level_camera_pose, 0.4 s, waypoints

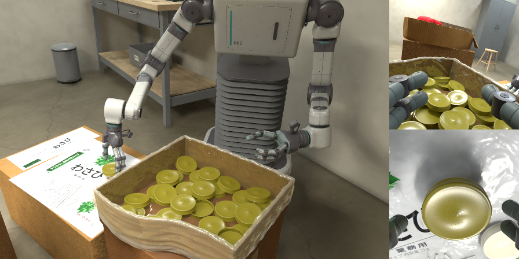R -329 725 1078, -13 99 -11, 67 0 -74, 99, tips 0 -58 145, 12 58 146, -12 58 146. L 199 503 855, -96 0 -27, -27 -18 95, 56, tips 0 37 145, 12 -35 147, -12 -35 147. Camera 1122, 1 46 89, 100 -1 0
R418681519487599489567500426099t500500500i500500500m500500500 L550626464404500473473482595056t500500500i500500500m500500500

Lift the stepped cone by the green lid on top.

R418685518490599490567500426073t500511500i500484500m500484500 L550626464404500473473483595056t500499500i500499500m500499500
